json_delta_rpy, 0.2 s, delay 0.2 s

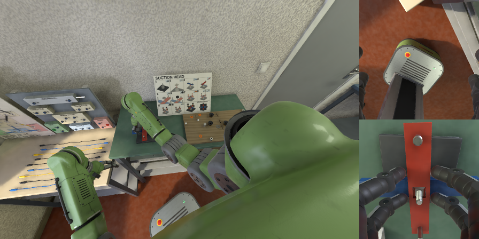R 577 -100 82, 0 0 -100, 41 91 0, 29, tips 19 -23 146, 18 22 146, -18 22 146, -18 -23 146. L 435 191 70, 0 0 -100, 48 -88 0, 126, tips 18 74 147, 18 -74 147, -18 -74 147, -18 74 147. Base. Head -35 52. Camera 96 -43 733, 51 -36 -79, -57 -82 0

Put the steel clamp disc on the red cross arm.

{"right": {"position": {"x": -7.4, "y": -16.3, "z": 20.4}, "rotation": {"roll": -0.4, "pitch": 0.2, "yaw": 0.5}, "grip": 0.19, "thumb": {"thumb_x": 0.0, "thumb_y": 2.0, "thumb_z": -1.0}, "index": {"index_x": 0.0, "index_y": -5.8, "index_z": -1.0}, "middle": {"middle_x": 0.0, "middle_y": -6.2, "middle_z": -1.0}, "ring": {"ring_x": 0.0, "ring_y": 3.4, "ring_z": -1.3}}}
